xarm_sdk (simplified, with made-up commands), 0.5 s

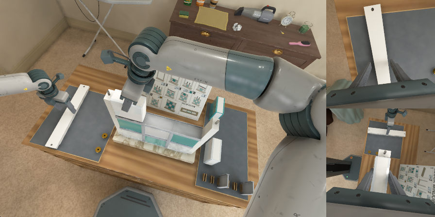R 513 91 397, 0 28 -96, 100 3 0, 50. L 532 495 62, 0 1 -100, 8 -100 0, 69. Base. Camera 257 -59 878, 49 5 -87, 27 -96 10
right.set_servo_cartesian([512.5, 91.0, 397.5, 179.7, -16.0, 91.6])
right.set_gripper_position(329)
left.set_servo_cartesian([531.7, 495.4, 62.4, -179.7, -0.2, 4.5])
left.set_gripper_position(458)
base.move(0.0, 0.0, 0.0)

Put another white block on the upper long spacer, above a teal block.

right.set_servo_cartesian([514.9, 94.0, 383.9, 179.7, -16.2, 91.6])
right.set_gripper_position(262)
left.set_servo_cartesian([531.7, 495.2, 62.6, -179.7, -0.2, 4.5])
base.move(0.0, 0.1, 0.0)
